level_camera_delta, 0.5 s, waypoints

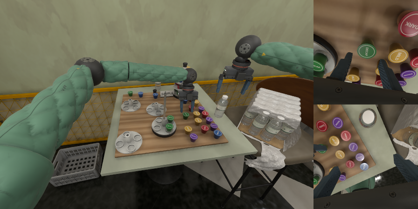R 375 324 556, 0 100 0, 99 0 -14, 110. L 184 488 603, 1 95 -31, 100 0 5, 54. Base. Camera 566, 0 59 81, 100 0 0

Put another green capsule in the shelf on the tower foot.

R500500500500500500500 L500535500 B500500500
